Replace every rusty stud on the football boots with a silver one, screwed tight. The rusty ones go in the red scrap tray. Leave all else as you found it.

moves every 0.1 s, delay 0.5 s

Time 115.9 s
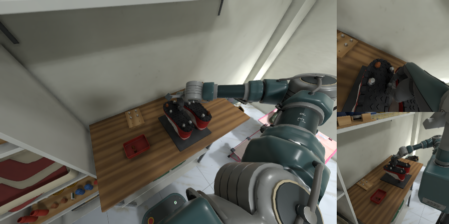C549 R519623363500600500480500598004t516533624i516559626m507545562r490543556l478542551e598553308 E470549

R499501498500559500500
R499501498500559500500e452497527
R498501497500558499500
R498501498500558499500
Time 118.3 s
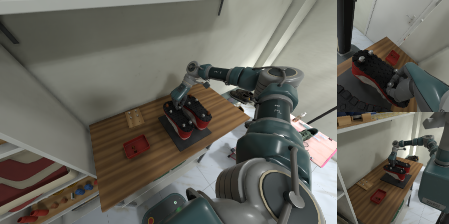C549 R518624364501600499412500452004t517533624i516559626m507545562r490543556l478542551e585555320 E470549

R499498499500501500500
hold
hold
R500499498500499500500t500507498i501492498
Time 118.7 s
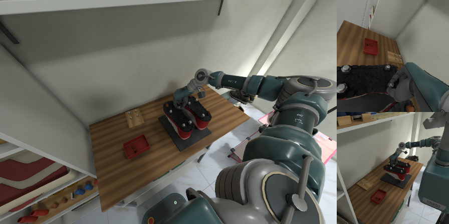C549 R518624364500600500400500509004t516533624i515560626m507545562r490543556l478542551e598556309 E470549

R500499498500498500500t500501500i500499500
R500499498500496500500t500499500i500501500
R500499499500490500500t500498500i500501500
R500499499500472500500t500498500i500501500
R499500498500454500500t500497500i500502500
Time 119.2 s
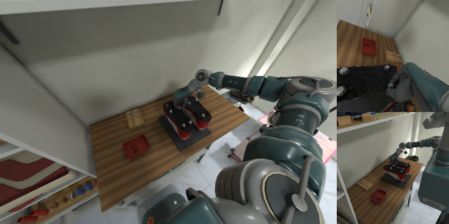C549 R518624363500600500401500513004t516533625i516559626m507545562r490543556l478542551e598556308 E470549

R498500498500443500500t500494500i499507499m500499503r500499502l500499502
R498499498500441500500t500496499i500506498m500499504r500497504l501498503
R499498498500441500500t500498500i500503499m499499508r500498506l501498506
R499499497500441500500l500500504
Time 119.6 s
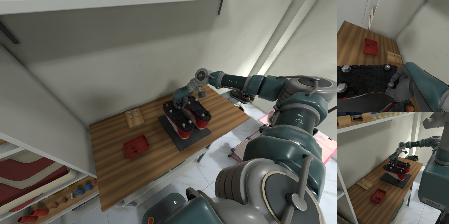C549 R518623364500600500400500506007t515531625i515562626m507545562r490543556l478542551e597556309 E470549

R500499498500441500500m500500503l500500503
R500500498500441499500i500499500m500500502r500500502l500500502
R500500498500441499500m500500502r500500502
R500500498500440499500i500499500m500500502r500500502
